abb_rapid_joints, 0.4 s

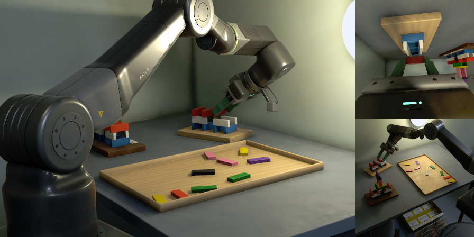R joints -15 74 22 52 82 88, 762 333 880, -13 77 -62, -99 -17 0, 51. Torso joints 415. Camera -334 -836 1194, 61 76 -20, 77 -63 -5
MoveAbsJ [-15.4,74.1,22.4,52.2,81.6,88.3], vmax, fine, tool0;
g_MoveTo 51.0;
Set_torso [414.9];

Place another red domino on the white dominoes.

MoveAbsJ [-15.2,74.4,22.8,52.7,80.9,87.8], vmax, fine, tool0;
g_MoveTo 45.1;
